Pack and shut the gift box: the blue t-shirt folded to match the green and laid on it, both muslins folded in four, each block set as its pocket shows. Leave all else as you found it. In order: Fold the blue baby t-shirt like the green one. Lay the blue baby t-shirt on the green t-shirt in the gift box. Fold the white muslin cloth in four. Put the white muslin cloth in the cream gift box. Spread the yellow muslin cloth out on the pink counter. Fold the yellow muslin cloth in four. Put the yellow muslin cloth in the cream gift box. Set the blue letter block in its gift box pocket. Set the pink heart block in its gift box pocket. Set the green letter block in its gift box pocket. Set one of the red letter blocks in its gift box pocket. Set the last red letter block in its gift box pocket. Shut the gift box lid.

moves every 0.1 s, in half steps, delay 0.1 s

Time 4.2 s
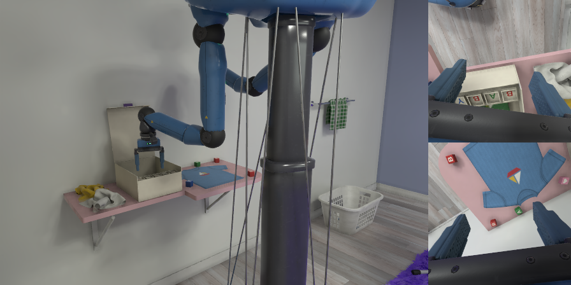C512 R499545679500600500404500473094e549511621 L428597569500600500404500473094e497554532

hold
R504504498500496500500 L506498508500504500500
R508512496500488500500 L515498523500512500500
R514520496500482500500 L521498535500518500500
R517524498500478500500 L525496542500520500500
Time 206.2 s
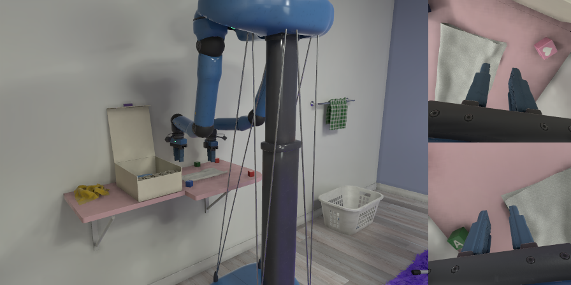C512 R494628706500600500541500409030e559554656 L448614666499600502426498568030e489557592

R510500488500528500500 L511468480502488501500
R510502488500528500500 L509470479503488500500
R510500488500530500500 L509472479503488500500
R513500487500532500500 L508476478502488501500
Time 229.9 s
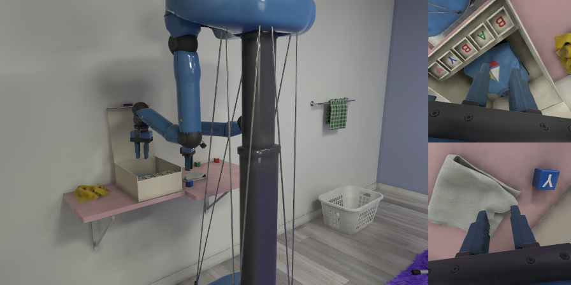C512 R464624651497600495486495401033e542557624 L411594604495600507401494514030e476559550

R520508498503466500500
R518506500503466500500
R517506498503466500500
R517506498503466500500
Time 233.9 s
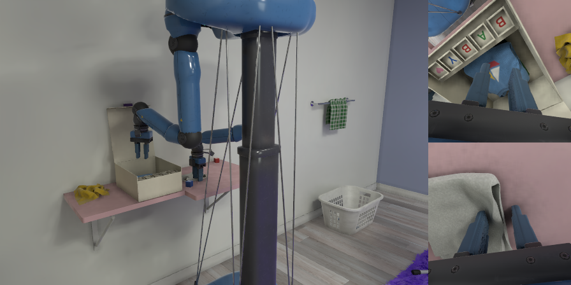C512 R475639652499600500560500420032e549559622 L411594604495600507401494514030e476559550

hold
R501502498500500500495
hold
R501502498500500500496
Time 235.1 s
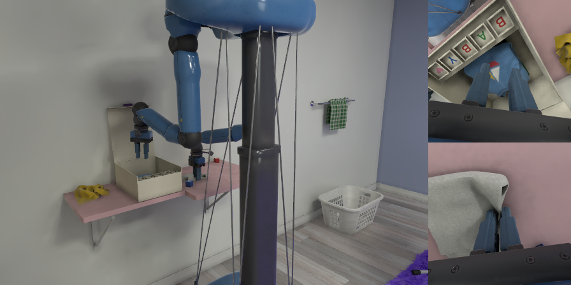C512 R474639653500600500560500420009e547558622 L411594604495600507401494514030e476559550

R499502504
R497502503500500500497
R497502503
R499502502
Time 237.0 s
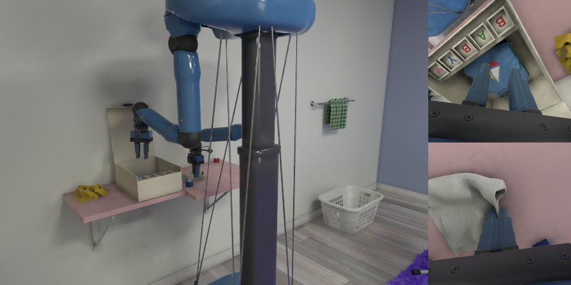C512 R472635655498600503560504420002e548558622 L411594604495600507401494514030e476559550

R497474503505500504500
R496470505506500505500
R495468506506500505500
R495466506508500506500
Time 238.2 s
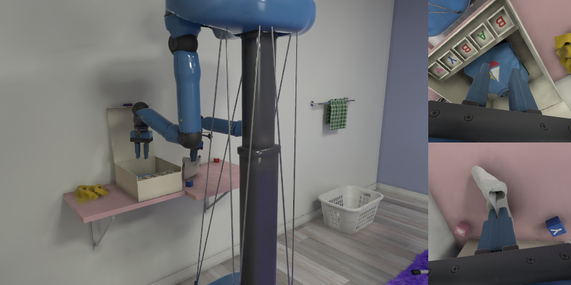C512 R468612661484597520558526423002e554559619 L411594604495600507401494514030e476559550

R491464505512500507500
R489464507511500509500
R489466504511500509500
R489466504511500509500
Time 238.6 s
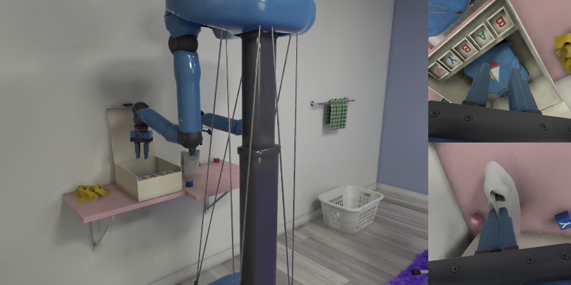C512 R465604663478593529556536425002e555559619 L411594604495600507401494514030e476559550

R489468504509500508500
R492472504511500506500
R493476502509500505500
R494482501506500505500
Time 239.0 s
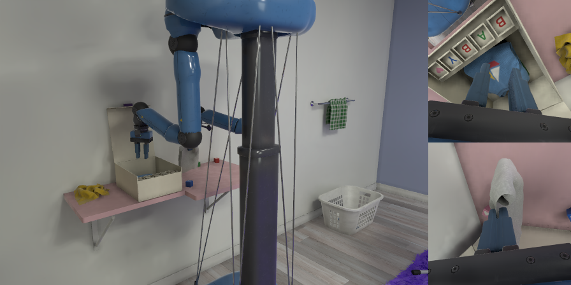C512 R463597664473590536554544429002e555559619 L411594604495600507401494514030e476559550

R496488499
R501498498502500501500
R501502498
hold
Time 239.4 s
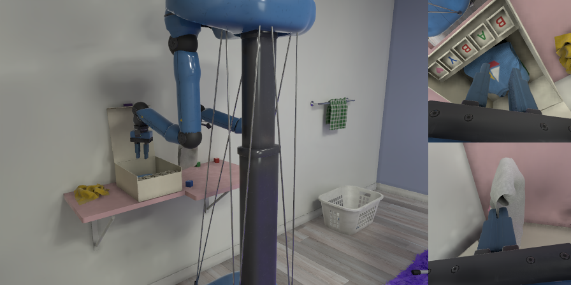C512 R462595665472588537553547429002e556559619 L411594604495600507401494514030e476559550

hold
hold
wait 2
R503498500
R507492504502500501500
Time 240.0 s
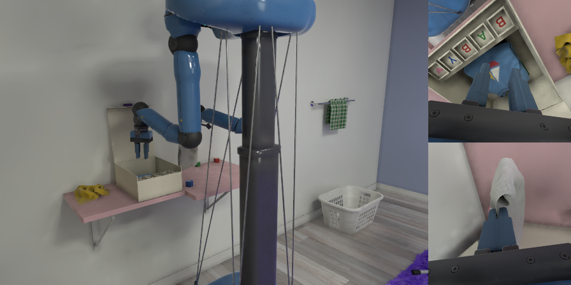C512 R462595665472588537553547429002e556559619 L411594604495600507401494514030e476559550

R512486510503500503500
R517480517503500503500
R519476521503500503500
R522472523505500504500
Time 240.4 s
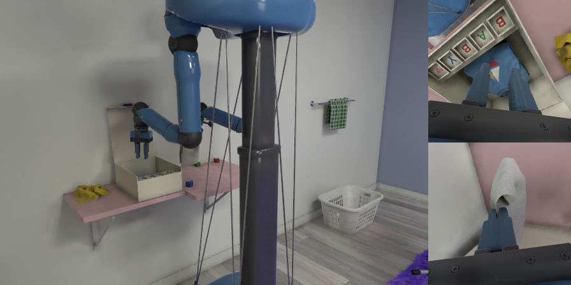C512 R465590669470587539552549430002e558559618 L411594604495600507401494514030e476559550

R524470525506500502500
R525468526506500502500
R524468527505500504500
R526468529505500504500
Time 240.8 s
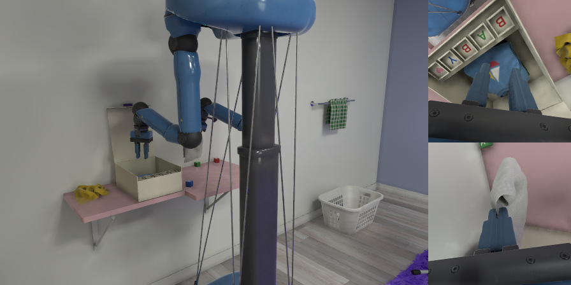C512 R470583675468585542551553432002e560559617 L411594604495600507401494514030e476559550

R527468527506500502500
R525468526506500502500
R524470525505502504500
R521474522505502504500
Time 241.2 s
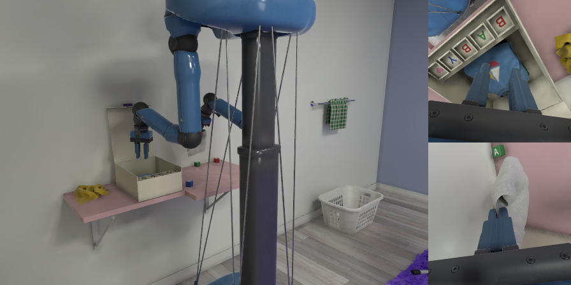C512 R475576681466583545550556434002e561559616 L411594604495600507401494514030e476559550

R518476520
R516480515503500503500
R514484511
R509492505
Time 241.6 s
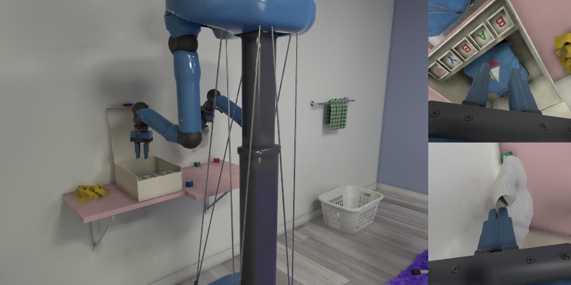C512 R479571685465581546549558435002e561559616 L411594604495600507401494514030e476559550

hold
R501500498
hold
R501502498502500501500
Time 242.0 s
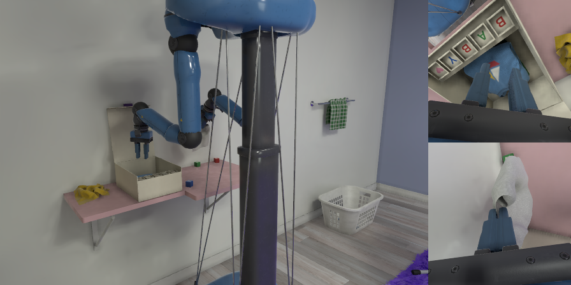C512 R479571686465581546549558435002e561559616 L411594604495600507401494514030e476559550

B500504500
B501512500
B502521500
B502528500
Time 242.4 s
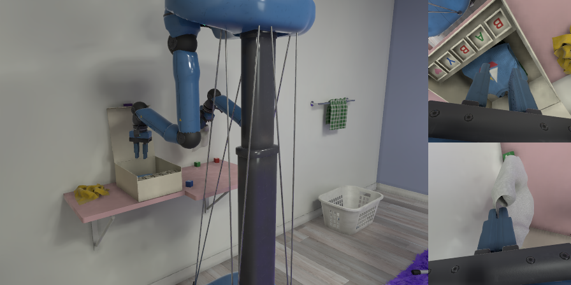C512 R476571684464581547548559435002e557559613 L408594602495600506401494514030e472559548

L492504494 B502535500
B502542501
B503547501
B505552500
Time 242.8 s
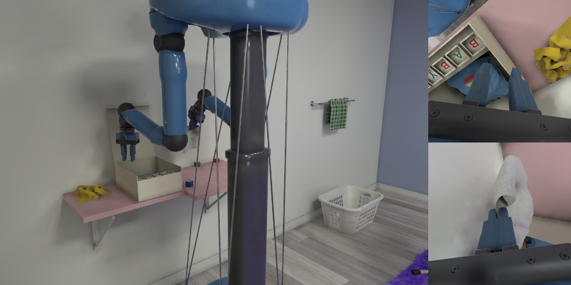C512 R461570671464580547548560436002e541559604 L394593590495600507401494514030e455559539

B506555500
B507558500
B506559500
B505560500
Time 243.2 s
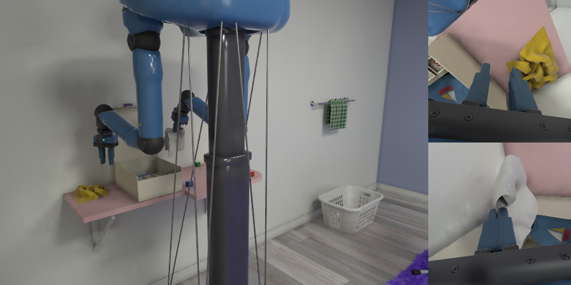C512 R438572660464581547549559435002e519559591 L371594578495600506401494514030e434559526

B504558500
B503555501
B503551501
B503546500
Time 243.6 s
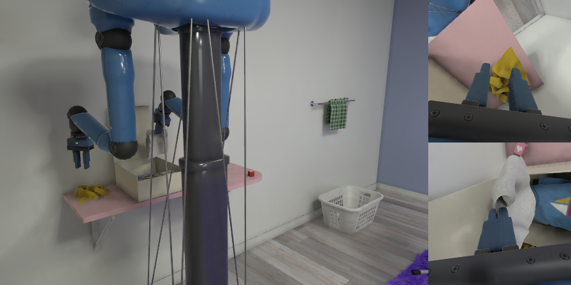C512 R418571645464581547549559436002e499559578 L351594563495600507401494514030e413559512

B503540500
B503534500
B502527500
B501519500
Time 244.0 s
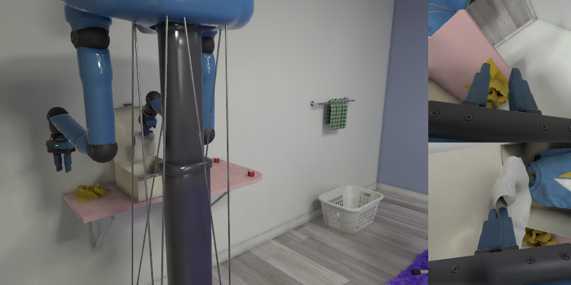C512 R405571637464581547549559436002e486559570 L337594555495600507401495514030e400559504

B501510500
hold
hold
hold
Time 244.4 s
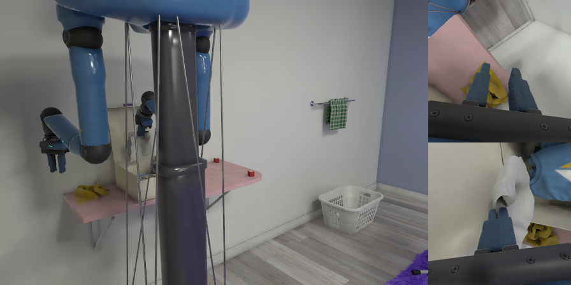C512 R403571636464581547549559436002e483559568 L336594554495600507401494514030e398559502

hold
hold
hold
hold
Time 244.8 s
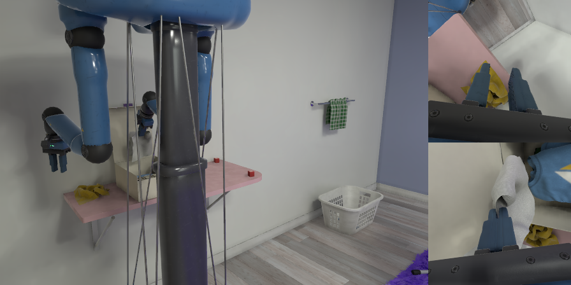C512 R403571636464581547549559436002e484559568 L336594554495600507401494514030e398559502

hold
hold
hold
hold
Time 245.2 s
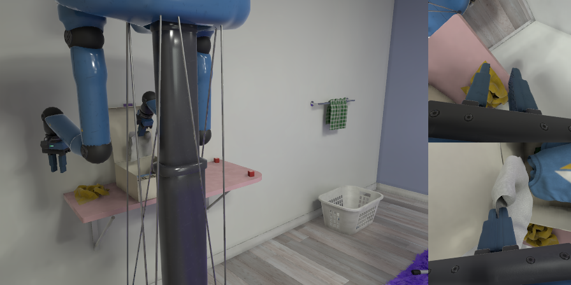C512 R403571636464581547549559436002e484559568 L336594554495600507401494514030e398559502

hold
hold
hold
hold
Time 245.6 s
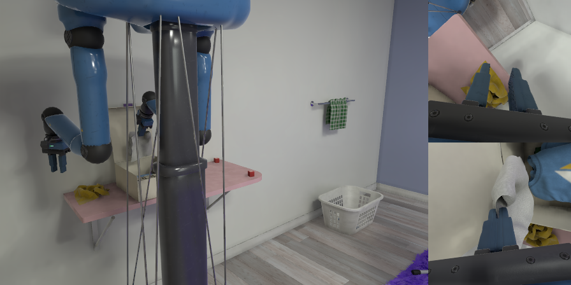C512 R403571636464581547549559436002e483559568 L336594554495600507401494514030e398559502

hold
hold
hold
hold
hold
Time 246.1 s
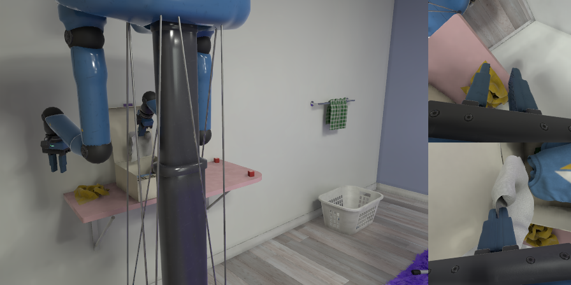C512 R403571636464581547549559436002e484559568 L336594554495600507401494514030e398559502

R496510505502500501500
R493522512503500503500
R489532517503502503500
R488536518505502504500
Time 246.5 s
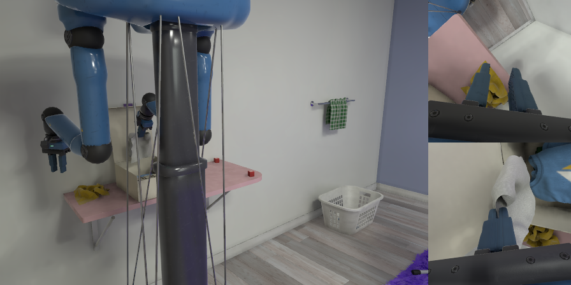C512 R402574638463580548548560436002e484559568 L336594554495600507401494514030e398559502

R486538520503500505500
R486540520503500505500
R486540520506500505500
R488540518506500505500
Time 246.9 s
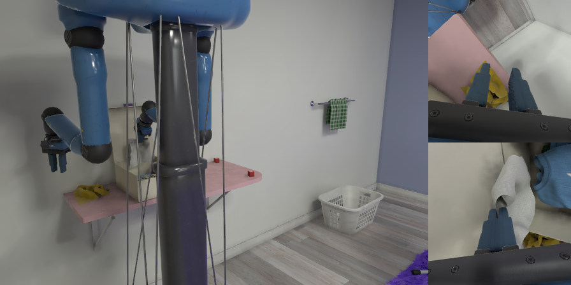C512 R399583642461577550545564438002e484559568 L336594554495600507401494514030e398559502

R491538514505500504500
R495536509505500504500
R499532504
R499528502503500503500
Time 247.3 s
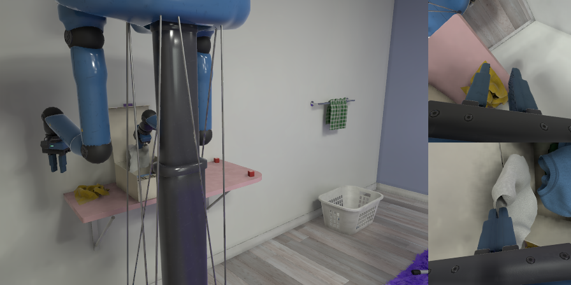C512 R397592645459574553544567440002e485559567 L336594554495600507401494514030e398559502

R499524502503500503500
R500524500503500503500
R500522500
R500522500502500501500
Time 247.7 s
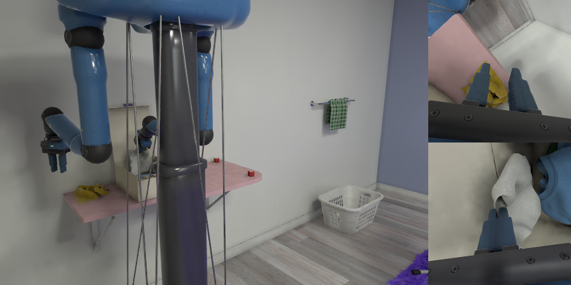C512 R397597645458573555543569441002e486559566 L336594554495600507401494514030e398559502

R503518497
R506518492
R510516488
R513514485
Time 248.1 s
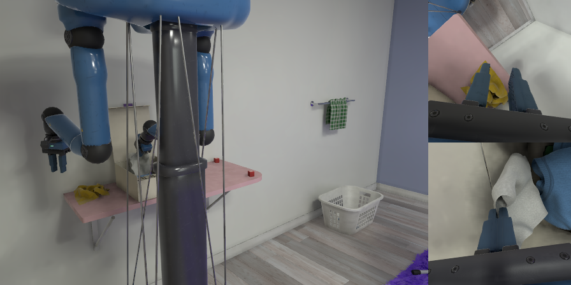C512 R398602644458572555542569442002e488559565 L336594554495600507401494514030e398559502

R512514482
R514516480
R515518479
R515516481498500499500
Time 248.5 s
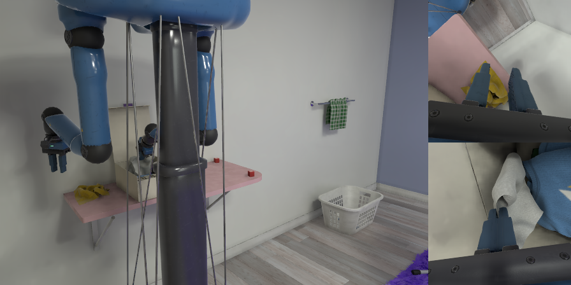C512 R401605640458572555542569442002e492558563 L336594554495600507401494514030e398559502

R516518480495500496500
R515518479495500496500
R515518479495498493500
R516518480494498492500
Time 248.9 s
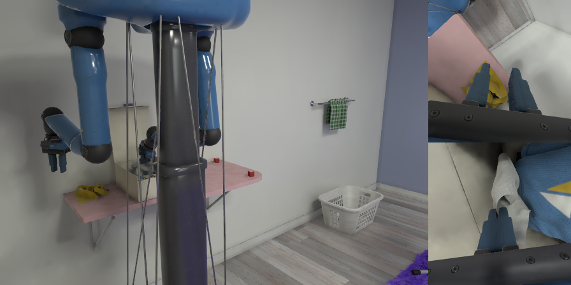C512 R404609636459575553544567440002e495558561 L336594554495600507401494514030e398559502

R516518480494498495500
R515518479494500495500
R515516479492500494500
R516516480492500494500
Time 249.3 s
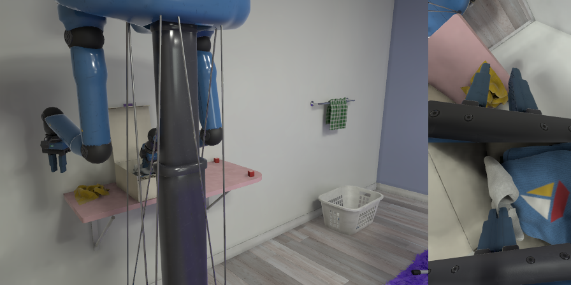C512 R407613631463579549548561437002e497558560 L336594554495600507401494514030e398559502

R516518480492500494500
R516518480492500494500
R515518481491500495500
R514516480491500495500
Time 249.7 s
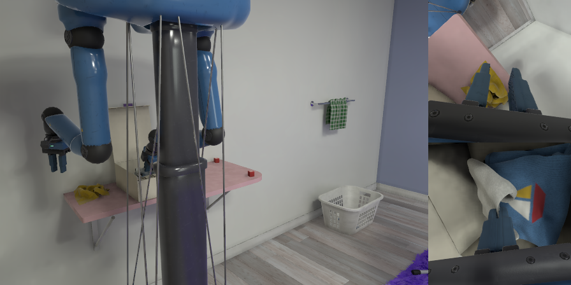C512 R411617627466583544550555434002e498557559 L336594554495600507401494514030e398559502

R512514482492500494500
R513514485492500494500
R511514486492500494500
R509510489494500495500
